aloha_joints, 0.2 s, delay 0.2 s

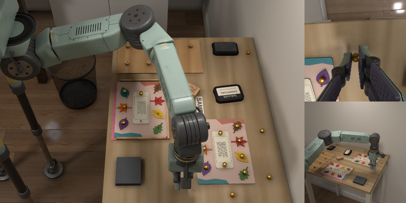R joints -8 105 91 86 75 90 16, 688 -329 39, 0 0 -100, -100 5 0, 10. Torso joints 567. Base. Camera 602 -820 1016, 0 61 -79, 100 0 0
[-0.145, 1.836, 1.590, 1.497, 1.306, 1.571, 0.272, 0.09, 0.567, 0.000, 0.000, 0.000]

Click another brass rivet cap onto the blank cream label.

[-0.443, 1.899, 1.464, 1.830, 1.225, 1.586, 0.214, 0.00, 0.567, 0.000, 0.000, 0.000]
